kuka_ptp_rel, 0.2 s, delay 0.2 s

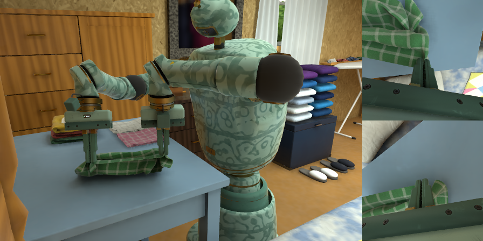R joints 95 -14 -53 46 95 -111 20, 633 119 909, 12 29 -95, 92 -39 0, 2. L joints 122 46 -98 121 134 -106 -4, 452 176 911, 0 0 -100, -93 38 0, 3. Torso joints 191. Base. Camera 748 785 1204, -48 -83 -30, -86 50 -1

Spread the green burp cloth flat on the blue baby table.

R: PTP_REL {A1 2.01, A2 1.09, A3 0.12, A4 2.00, A5 3.23, A6 -4.33, A7 6.06}
R: GRIP(0.0)
L: PTP_REL {A1 2.72, A2 -0.66, A3 0.79, A4 -1.37, A5 3.90, A6 -2.61, A7 -1.82}
L: GRIP(4.1)
